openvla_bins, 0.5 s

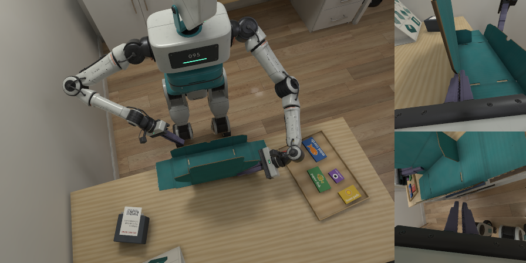R -82 52 1233, 74 43 52, -64 18 75, 9. L 195 190 1150, -81 37 44, -19 -90 40, 2. Base. Camera 1174, -7 -43 -90

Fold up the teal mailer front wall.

103 174 123 129 80 94 19 128 128 128 128 128 128 1 128 128 128
